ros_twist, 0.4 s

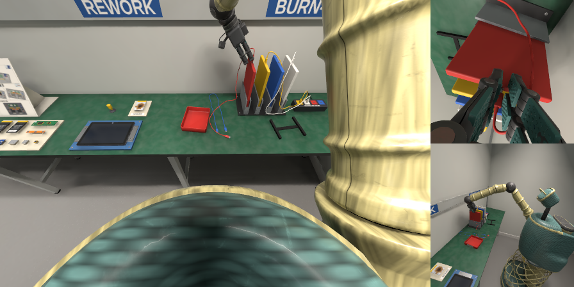R 861 -158 286, 0 -58 -81, 100 1 -1, 11. Base. Camera 123 0 608, 58 0 -81, 0 -100 0

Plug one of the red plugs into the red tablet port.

twist: {linear: {x: -0.001, y: 0.001, z: -0.013}, angular: {x: 0.00, y: 0.00, z: 0.00}}
gripper: {position: 0.000}
cmd_vel: {linear: {x: 0.000, y: 0.000}, angular: {z: 0.000}}
